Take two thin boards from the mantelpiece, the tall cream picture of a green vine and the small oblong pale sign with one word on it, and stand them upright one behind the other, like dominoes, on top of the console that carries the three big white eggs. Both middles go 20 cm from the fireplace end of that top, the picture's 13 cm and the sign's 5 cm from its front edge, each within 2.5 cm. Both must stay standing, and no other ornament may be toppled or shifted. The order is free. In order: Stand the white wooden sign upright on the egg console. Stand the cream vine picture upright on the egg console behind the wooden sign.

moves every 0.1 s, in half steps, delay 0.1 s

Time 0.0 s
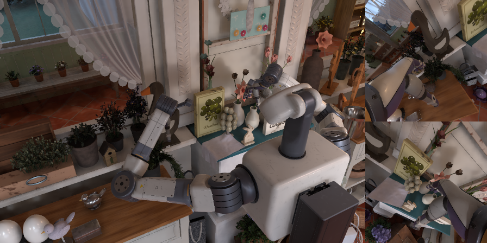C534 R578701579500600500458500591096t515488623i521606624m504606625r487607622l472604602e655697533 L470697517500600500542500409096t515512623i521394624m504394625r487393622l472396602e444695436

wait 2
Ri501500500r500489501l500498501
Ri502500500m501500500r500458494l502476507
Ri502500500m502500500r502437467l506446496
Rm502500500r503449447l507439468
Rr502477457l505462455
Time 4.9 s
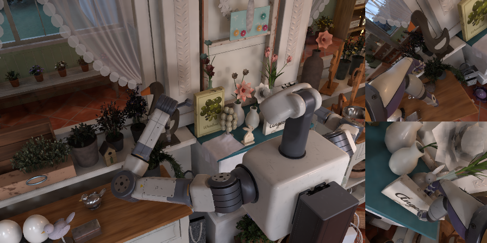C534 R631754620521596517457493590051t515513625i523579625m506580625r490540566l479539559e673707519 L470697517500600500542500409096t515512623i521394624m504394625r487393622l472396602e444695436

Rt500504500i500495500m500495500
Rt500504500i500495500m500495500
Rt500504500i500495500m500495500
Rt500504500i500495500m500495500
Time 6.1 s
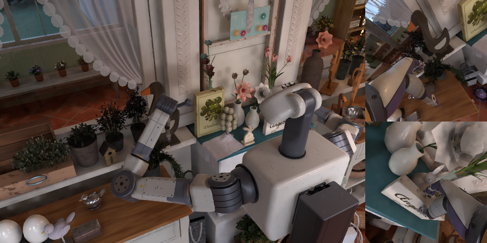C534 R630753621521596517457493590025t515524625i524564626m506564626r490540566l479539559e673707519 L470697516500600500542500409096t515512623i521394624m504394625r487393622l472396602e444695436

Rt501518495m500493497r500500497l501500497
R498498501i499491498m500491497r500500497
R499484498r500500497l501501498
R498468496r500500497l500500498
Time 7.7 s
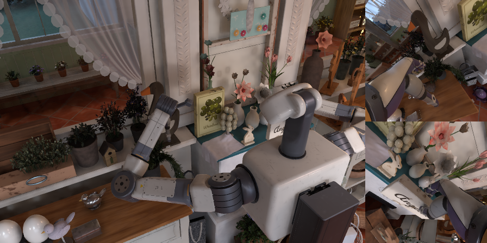C534 R620733578521596518457493590023t515526624i524564625m507565625r490542556l478542551e691693507 L470697516500600500542500409096t515512623i521394624m504394625r487393622l472396602e444695436

R396504452
R397504454t502518496r500501500
R399502455
R403502454
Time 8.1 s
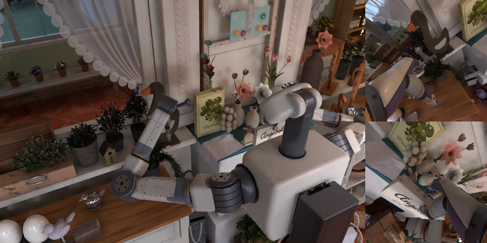C534 R599734569520596517457493590023t515526625i524564625m507564625r490542556l478542551e677706517 L470697517500600500542500409096t515512623i521394624m504394625r487393622l472396602e444695436

R413502458
R424502462
R438500471
R452500479e453506524
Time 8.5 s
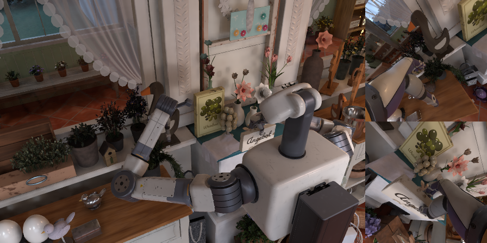C534 R582735560521596517457493590023t516526625i524564625m507564625r490543556l478542551e662713524 L470697517500600500542500409096t515512623i521394624m504394625r487393622l472396602e444695436

R473500487e476496516
hold
hold
hold
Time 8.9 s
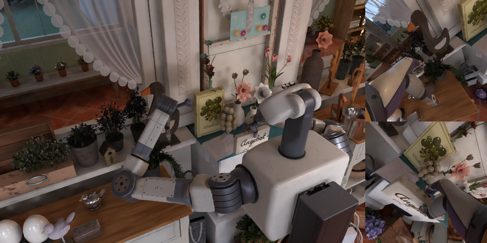C534 R577735558521596517457493590023t516526625i524564625m507564625r490543556l478542551e659712526 L470697517500600500542500409096t515512623i521394624m504394625r487393622l472396602e444695436

hold
hold
B499500506
B498500518
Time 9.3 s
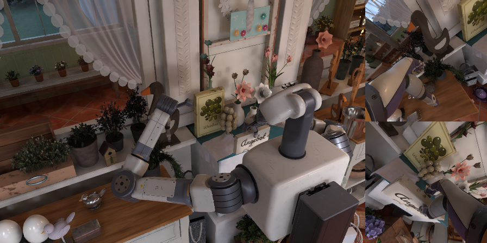C534 R578735558521596517457493590023t516526625i524564625m507564625r490543556l478542551e658712526 L470697517500600500542500409096t515512623i521394624m504394625r487393622l472396602e444695435

B496500532
B495500543
B493500553
B492501562
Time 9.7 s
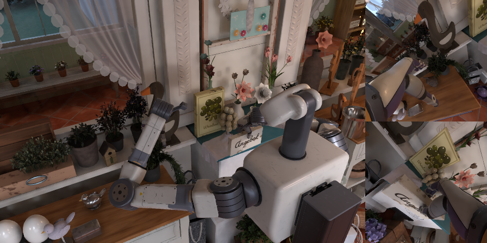C534 R564735556519596519448493585023t516526625i524564625m507564625r490543556l478542551e646712533 L461697503500600500551500414096t515512623i521394624m504394625r487393622l472396602e444695417

B491501570
B491501575
B491503577
B490503578
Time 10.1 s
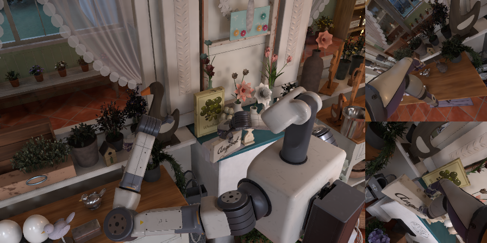C534 R540735547515596522433493574023t516526625i524564625m507564625r490543556l478542551e627712539 L449697477500600500566500425096t515512623i521394624m504394625r487393622l472396602e446695392

B490503575
B492504572
B493504566
B494503558
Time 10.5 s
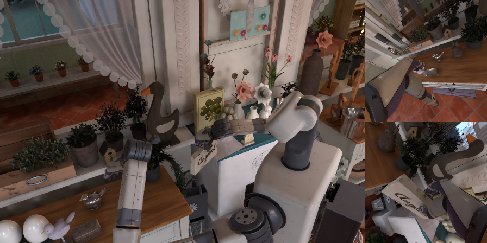C534 R510735528509596525417493556023t516526625i524564625m507564625r490543556l478542551e593712541 L439697437500600500583500444096t515512623i521394624m504394625r487393622l472396602e459695351

B495503548
B496503537
B497502524
B499501511
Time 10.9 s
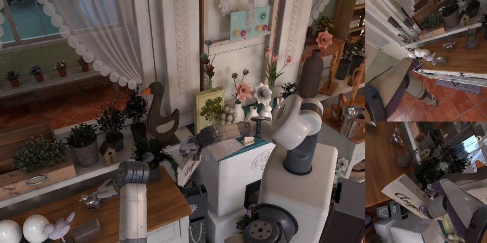C534 R495735514506596526410493544023t516526625i524564625m507564625r490543556l478542551e579712539 L437697415500600500589500455096t515512623i521394624m504394625r487393622l472396602e467695335

hold
hold
hold
hold
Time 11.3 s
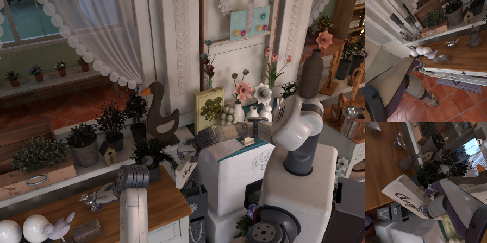C534 R494735514505596526410493543023t516526625i524564625m507564625r490543556l478542551e578712539 L437697414500600500590500456096t515512623i521394624m504394625r487393622l472396602e467695335

hold
hold
hold
hold
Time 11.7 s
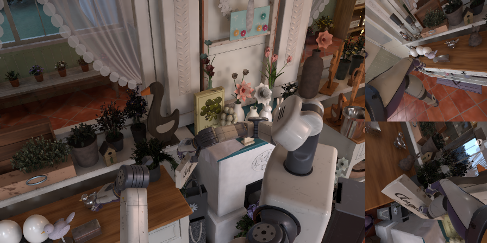C534 R495735513505596526410493543023t516526625i524564625m507564625r490543556l478542551e578712539 L437697414500600500590500456096t515512623i521394624m504394625r487393622l472396602e467695334

R482508488500508500500e471500493
R461518473500516500500e439498484
R436528455499524498500e405488474
R424534447499530498500e389478466
